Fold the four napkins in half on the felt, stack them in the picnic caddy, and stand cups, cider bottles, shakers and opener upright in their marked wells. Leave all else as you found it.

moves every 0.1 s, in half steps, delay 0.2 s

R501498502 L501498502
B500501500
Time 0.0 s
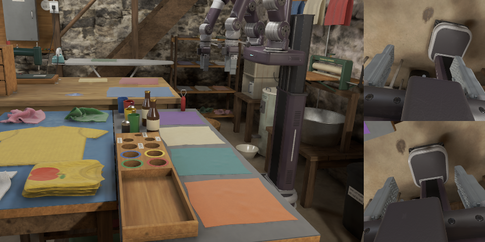C516 R531564762500600500487500599094e566451785 L560556678500600500485500599094e590440700

B500504500
B500508500
B501512501
B501517501
B501521501
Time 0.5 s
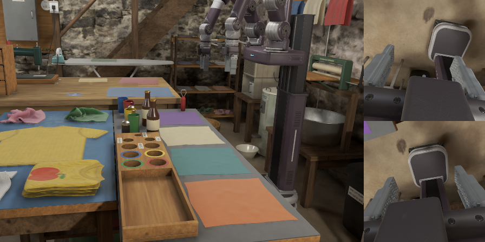C516 R532564759500600500486500599094e566451782 L560556676500600500485500599094e591440696

B501524501
B501528501
B501532501
B501535502
B501539502
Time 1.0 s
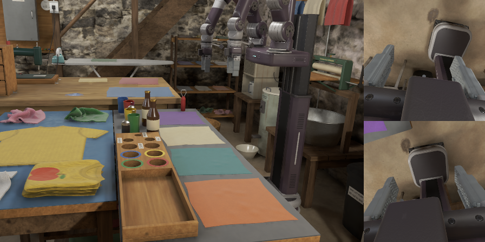C516 R533564744500600500486500599094e567451767 L562556661500600500485500599094e592440682

B501542502
B502546502
B502548503
B502551503
B502555502
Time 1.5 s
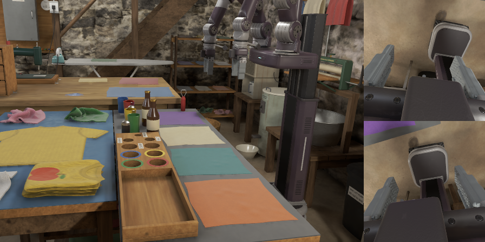C516 R536564719500600500485500599094e570451743 L566556636500600500484500599094e596440658

B502557502
B502559503
B502562503
B502564503
L503498501 B503565503
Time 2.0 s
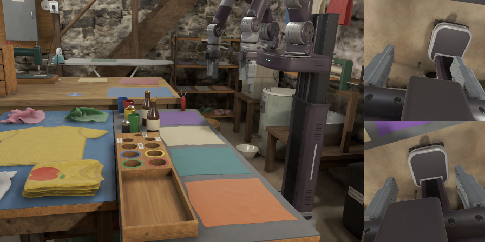C516 R540564686500600500484500599094e574451711 L570556604500600500483500599094e600440626

B503567503
B502568503
B502569503
B503570504
B503571504
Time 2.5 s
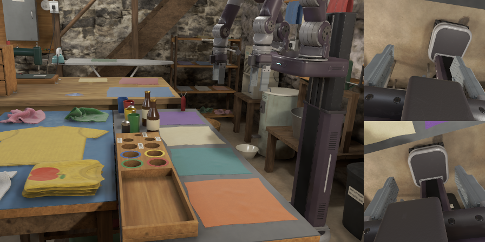C516 R545564648500600500483500599094e578451673 L576556566500600500482500598094e606440588

B502572503
B502571503
R504498503 B503571503
B503571504
B502571504
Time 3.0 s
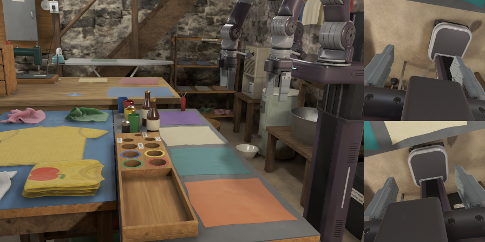C516 R551564608500600500482500598094e584451633 L583556526500600500480500598094e613440549

B502569503
B503568503
B503568503
B502566503
B502564503
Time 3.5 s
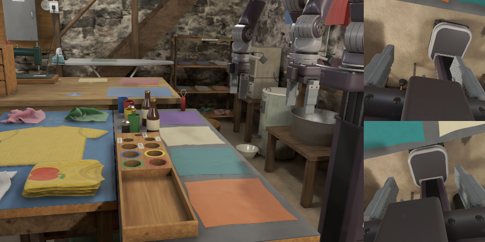C516 R557564568500600500480500598094e590451594 L591556487500600500479500598094e620440510

B502562503
B502560503
B502558503
B502556503
B502553502
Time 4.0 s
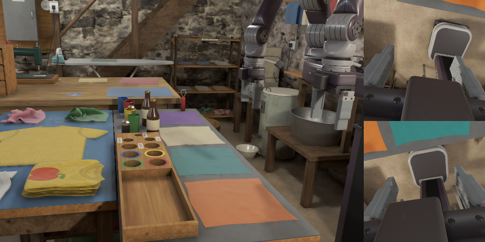C516 R563564534500600500479500598094e596451560 L598556453500600500478500598094e626440476

B502550502
B502547502
B502543502
B501540502
B501538502
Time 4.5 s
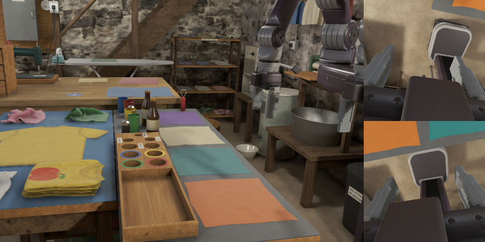C516 R568564506500600500479500598094e600451532 L603556425500600500477500597094e632440449

B501534502
B501530501
B501526501
B501522501
B501518501
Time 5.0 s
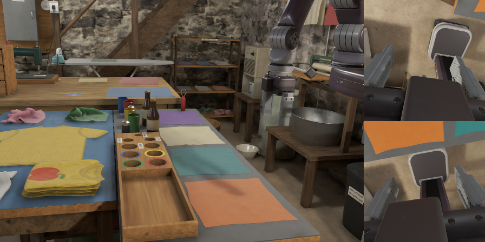C516 R572564487500600500478500598094e604451514 L607556407500600500477500597094e636440431

B501514501
B501510500
B500506500
hold
hold
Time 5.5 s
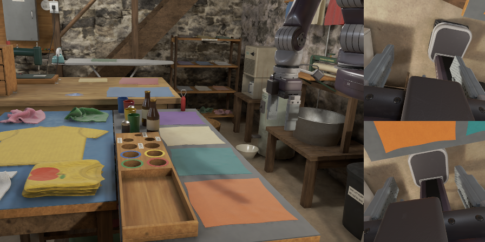C516 R573564480500600500478500597094e605451507 L609556400500600500476500597094e637440424

hold
hold
hold
hold
B505500500
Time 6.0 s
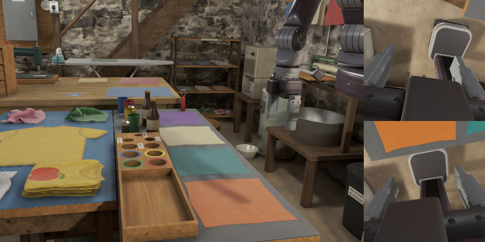C516 R573564481500600500478500597094e605451507 L609556400500600500476500597094e637440424

B517501500
B530502500
B535502501
B532502501
B520502500
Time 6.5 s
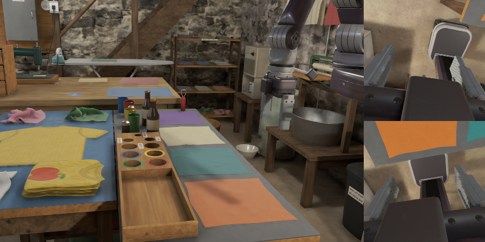C516 R563564477500600500478500597094e594451504 L599556397499600500476500597094e627440421

hold
hold
hold
hold
hold
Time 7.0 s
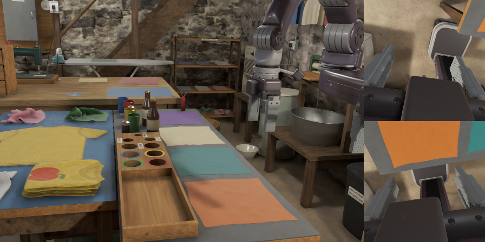C516 R560563476499600500478500597094e590450502 L596555396499600500476500597094e623439420

hold
hold
hold
hold
hold
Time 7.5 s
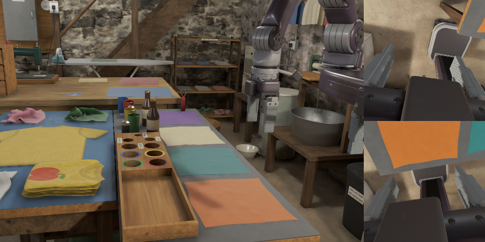C516 R558564476500600500478500597094e590451502 L593556395500600500476500597094e622440420

R491500509500498500497 L483502516500502500497
R481502515498498501493 L464504530500502500493
R478502518499498503500 L457504538499502503500
R480502522499496503495 L458506540499502503495
R478504523499496503500 L457508543499504503500
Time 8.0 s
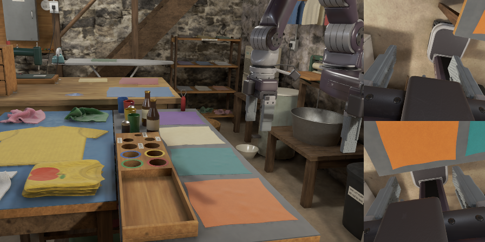C516 R555564478499600500476500597087e588451504 L587557400499600500478500597087e618441422

R475506522499496503494 L450512547500504504494
R472510524499496503500 L443518550500504504500
R466514525499494503493 L439522552500504504493
R461520525500494504500 L434528555500504504500
R460526523500494504493 L430534557500506504493
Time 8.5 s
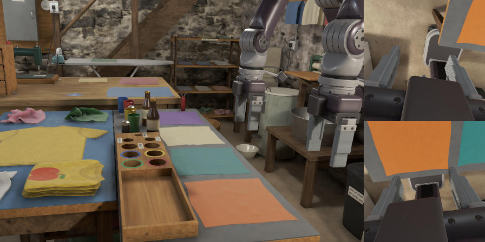C516 R547567484497600499472501596069e583454507 L573562413497600499481500598069e609445428

R459530521498494505500 L429540558500506504500
R458534520498492505491 L426544557501506506491
R456538516498492505500 L426550552501506506500
R456542514498494505493 L428554549501506506493
R457544509498494505500 L433556544499506507500
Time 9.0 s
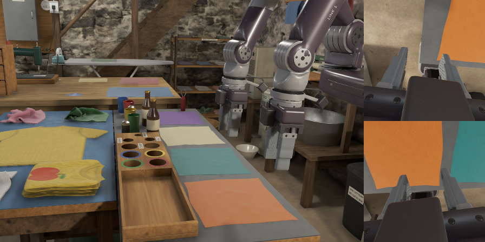C516 R535576489494600497466500594053e575463509 L552574428494600499486500599053e594458436

R457546504498492505494 L436556538499506507494
R460546501 L442556532500506504500
R463546499499496503500 L447556528500506504500
R469548496 L453556522
R470552495 L459556517501504502500
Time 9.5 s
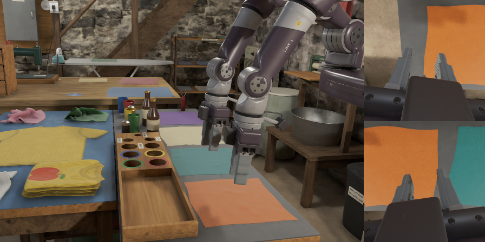C516 R522590490491600496460500592040e567477510 L535590438491600499492500600040e583477442

R474554493 L466556513
R477554494500502500500 L472554510500504500500
R479552495 L475550509
R481548494 L480546506
R486544494 L484544504501502502500
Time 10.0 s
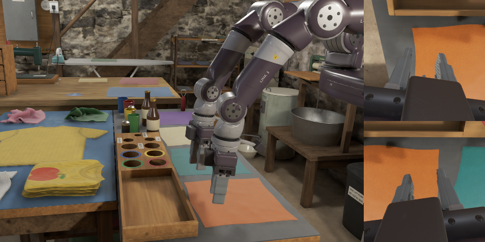C516 R515605489492600496461500592040e562495509 L525605441492600499495500600040e577496444

R488538495 L486538503
R493522495 L492522502
hold
R502496499500500500500
R503496501
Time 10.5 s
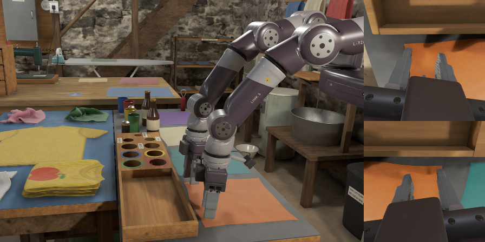C516 R511613487492600496461500592040e561506508 L522613442491600500496500600040e577506445

hold
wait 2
R503496501 L503496501
hold
R503496501
hold
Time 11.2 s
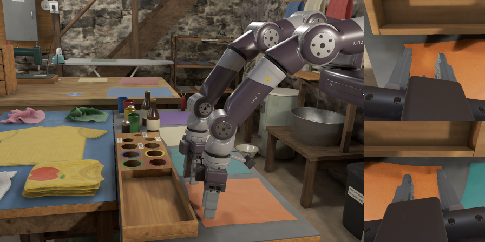C516 R512613487492600496461500592040e561506509 L522613442491600500496500600040e577506445

hold
R504502498 L503502501
R504508495 L502506504
R504512495 L502512504
R504516495500498500500 L504516503500502500500
R504518498 L504518503
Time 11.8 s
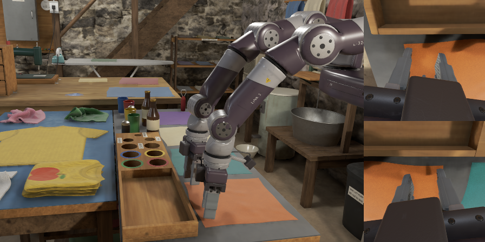C516 R512614487492600496461500592040e561507508 L522614443491600500496500600040e577508445

R502516499 L503516501
R503514501 L503514501
R503510501 L503510501
hold
hold
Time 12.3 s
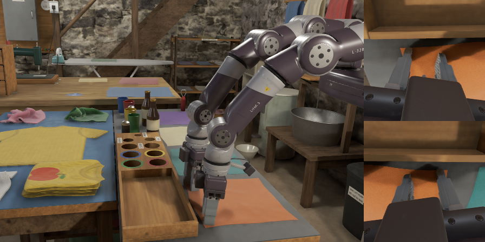C516 R512618486492600496460500592040e562512508 L522618443491600500497500600040e577512445

R505506497 L502504504
R506504495500500500492 L501504506500500500492
R506502495 L502502508
R506502495498500501490 L504502507500500500495
R506502495 L504502507
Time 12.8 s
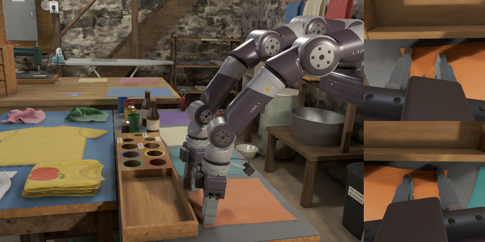C516 R512618486492600497460500592032e562512507 L522618444491600500497500600032e577512446

R506504495500500500493 L504502507500500500493
R506504495 L502502508
R508502494499500498494 L502502508500500500495
R508502494 L504502507
R506504495500500500495 L504502507500500500494
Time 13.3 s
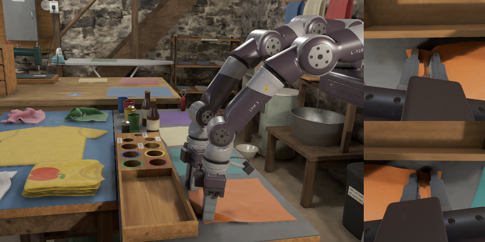C516 R513618484492600497460500592016e562512506 L522618445491600499497500600016e577513447

R506504495 L504502507
R507504496500500500496 L504502507502500499497
R506504495 L504502507
R506504495499500498504 L504502507500500500505
R507502496 L503502505
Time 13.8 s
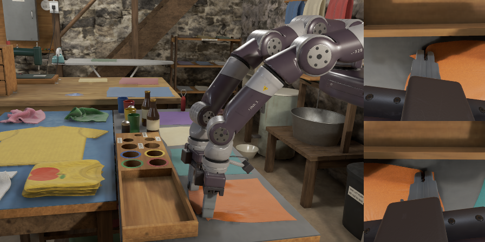C516 R513618483491600497460499592004e563512505 L522618447491600500497500600003e577513448

hold
L504502503500500500497
R504502500500500500495
hold
hold
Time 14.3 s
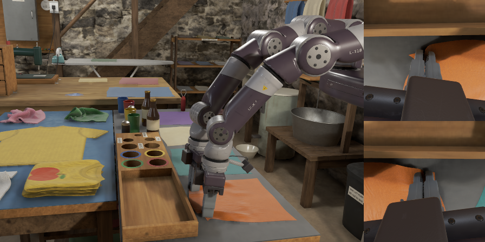C516 R514618482492600497460500592006e563512505 L522618447491600499497501600002e577512448

hold
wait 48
R504498500497498504500 L503496501500500504500
R505490502496498509500 L505490502500502509500
R507486501494498510500 L505486502501502511500
R508482503494498510500 L507482501502502512500
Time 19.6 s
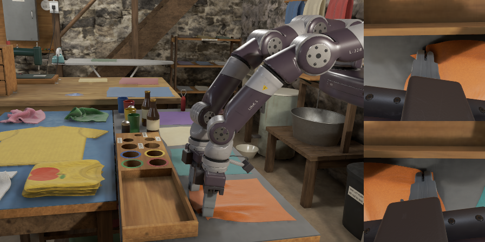C516 R514618482490599496459500591002e563509505 L522618447489599499497501600002e577510448

R508482503495498512500 L508480503500502513500
R507482501495496512500 L508482503500502513500
R507482501495496512500 L508482503500502513500
R510482502495498512500 L510482502500502513500
R512482501494498514500 L510482502499502516500
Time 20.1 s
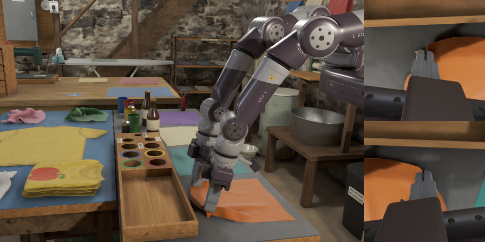C516 R515614482480597490457500590002e564500506 L524614448477597500499500600002e578500448

R510482502492498515500 L511482503499502516500
R511482503492500515500 L513482504501502515500
R512482505492500515500 L513482504499500516500
R513482504490498516500 L515482503500500518500
R517482502491500518500 L518482504499500521500
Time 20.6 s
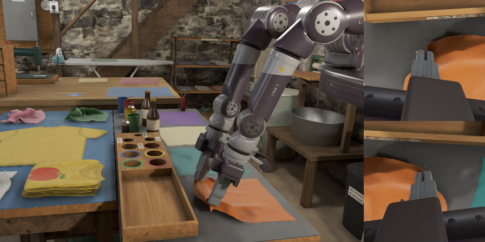C516 R518609483466593484456500590002e566493506 L526609448463593501501500600002e580493449

R517482502491500518500 L518482504501500520500
R516484505493500517500 L515486503500502518500
R514486506495500516500 L515488503500502518500
R517486502490498516500 L517486502501500520500
R522482502488498520500 L520482503500500522500
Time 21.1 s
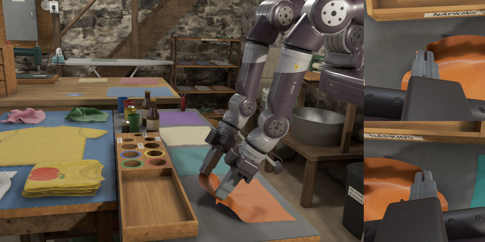C516 R522605484452585477456499590002e569490507 L530605449447585501501500600002e583490449

R525480505487498523500 L523480506501502527500
R527480504488498524500 L526480507501502529500
R528482506486498525500 L529482508501502529500
R531484507486498525500 L531484507501502527500
R531486507487498527500 L531488507501502529500
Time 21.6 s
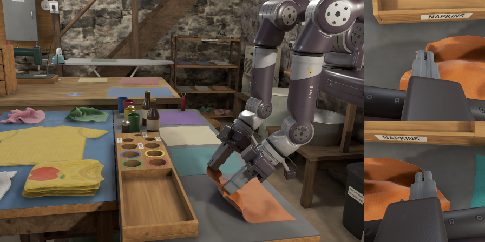C516 R528600485437570467454500589002e572492508 L536600451428570502502500600002e585492450

R533490507489498526500 L533492507501502529500
R538496507488496524500 L536494508503502528500
R538498507486496525500 L539496509503502528500
R539498509485498524500 L538498507501502527500
R540498508487498523500 L538500507501502527500
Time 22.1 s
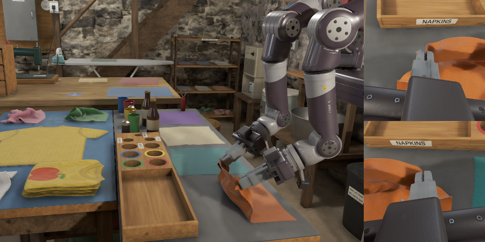C516 R537597487423549458452500588002e575503508 L545597452413549504504499600002e588502451

R539502506489496522500 L539504509501504524500
R538510507490496519500e620542561 L539510509502504521500
R536516508490496516500 L536516508501502520500
R545516513490496516500 L536518508501502520500
R541520510491496514500 L533520507502504517500
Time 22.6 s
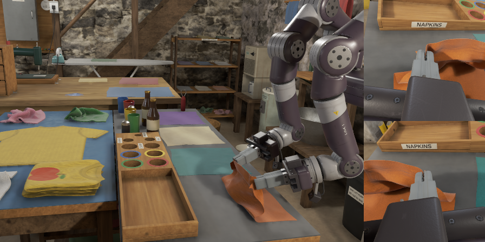C516 R545599489417529452450500587002e590516514 L555599455404529506507500600002e592518453

R531524507493498513500 L530522505502504512500
R525522505494498510500 L524522503501502511500
R523520506497498506500e506522503 L522520504500502509500e529538503
R522518504497498504500 L521518505501502506500
R521518505498498505500 L521518505500502504500
